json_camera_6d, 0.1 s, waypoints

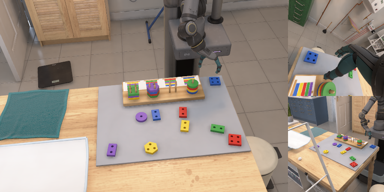R 295 -128 1421, 5 70 71, 90 28 -34, 70, tips 13 -2 105, 18 81 105, 3 80 105. Base. Camera 1813, -5 -71 -70
{"arm": {"position": [0.295, -0.128, 1.421], "rotation": [0.439, -0.654, 0.616, 0.897, 0.277, -0.345], "gripper": 0.070, "thumb": [0.013, -0.002, 0.105], "index": [0.018, 0.081, 0.105], "middle": [0.003, 0.080, 0.105]}, "base": [0.000, 0.000, 0.000]}

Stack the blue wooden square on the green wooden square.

{"arm": {"position": [0.300, -0.126, 1.430], "rotation": [0.442, -0.644, 0.625, 0.896, 0.280, -0.345], "gripper": 0.068, "thumb": [0.013, 0.001, 0.105], "index": [0.018, 0.078, 0.106], "middle": [0.003, 0.079, 0.105]}, "base": [0.000, 0.000, 0.000]}
